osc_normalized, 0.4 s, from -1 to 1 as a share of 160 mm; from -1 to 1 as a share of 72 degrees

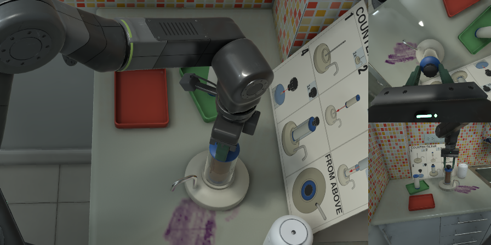R 573 -106 171, 0 0 -100, 75 66 0, 46. Camera 181 -508 1122, 31 43 -85, 86 -50 6

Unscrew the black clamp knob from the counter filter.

[0.005, 0.001, -0.011, 0.000, 0.000, -0.663, 0.16]
